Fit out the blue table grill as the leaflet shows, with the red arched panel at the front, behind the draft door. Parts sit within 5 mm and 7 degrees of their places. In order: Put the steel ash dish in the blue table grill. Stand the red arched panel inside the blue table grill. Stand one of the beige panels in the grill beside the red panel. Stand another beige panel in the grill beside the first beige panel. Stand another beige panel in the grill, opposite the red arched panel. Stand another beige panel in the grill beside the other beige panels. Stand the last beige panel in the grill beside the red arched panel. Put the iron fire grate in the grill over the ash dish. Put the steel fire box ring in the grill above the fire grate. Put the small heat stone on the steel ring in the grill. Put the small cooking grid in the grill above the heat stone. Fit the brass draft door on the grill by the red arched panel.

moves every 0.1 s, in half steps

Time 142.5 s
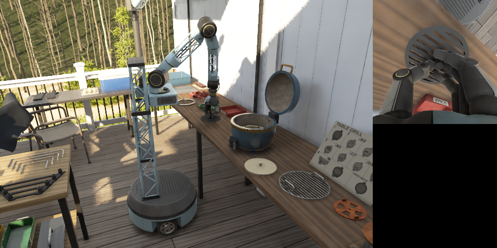C523 R541702773495600504423494563013t500489673i530505674m500525680r470505674e531526729

R505486497498506496500i500498500m500474491r500498500
R515464491496516489500
R531440481493526487500t500517492i500498499m500472490r500498499
R550422466489534491500
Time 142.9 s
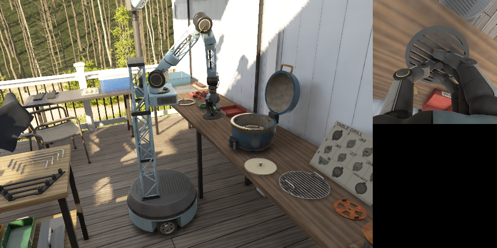C523 R546693770503600500433502574013t500489673i530504673m500525680r470504673e525518733

R568416450488538496500
R573416438488540498500e448470446
R569418432490538500500
R568422424492536501500
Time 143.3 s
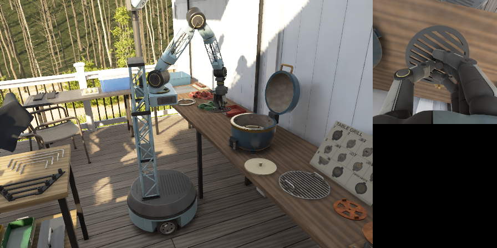C523 R561676756502600491456509590013t500489673i530503673m500525680r470503673e513511723

R566430417493536502500
R564436410493536502500
R562440406496536502500
R560446402496536502500i500499500m500470489
